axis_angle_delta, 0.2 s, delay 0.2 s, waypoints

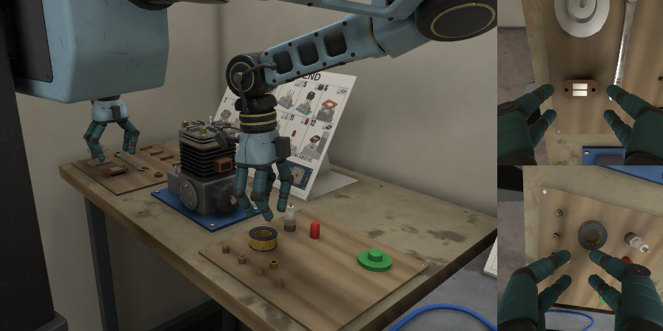R 278 -168 90, 1 -11 -99, 100 3 0, 22, tips 19 -19 131, 19 19 131, -19 19 132, -19 -19 131. L 359 360 63, 0 0 -100, 98 -21 0, 64, tips 18 40 131, 19 -40 131, -19 -40 131, -19 40 131. Base. Camera -278 -561 412, 74 57 -34, 61 -79 0

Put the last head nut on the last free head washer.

right position: -1.1 -4.6 -3.2; rotation: 0.09 0.03 1.00 31.5; gripper: 2.1; thumb: 0.0 0.0 0.0; index: 0.0 -0.1 0.0; middle: 0.0 0.0 0.0; ring: 0.0 0.0 0.0
left position: 0.0 0.0 0.0; rotation: 0.05 0.31 -0.95 0.9; gripper: 6.4; thumb: 0.0 0.0 0.0; index: 0.0 0.0 0.0; middle: 0.0 0.0 0.0; ring: 0.0 0.0 0.0
base: 0.1 0.0 0.0
